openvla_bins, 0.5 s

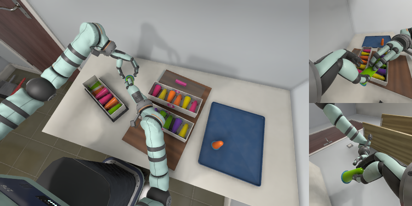R -102 -78 614, -25 -50 83, -41 -72 -56, 17, tips 13 24 105, 18 54 106, 4 54 105. L -111 -122 620, 12 85 52, -97 22 -13, 37, tips 13 -15 104, 17 -65 106, 3 -64 105. Base. Camera 760, -5 -42 -91

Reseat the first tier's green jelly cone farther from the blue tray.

128 128 128 128 128 128 8 128 128 128 128 128 128 128 128 128 127 120 124 128 128 128 119 128 128 128 128 128 128 128 128 128 128 128 128
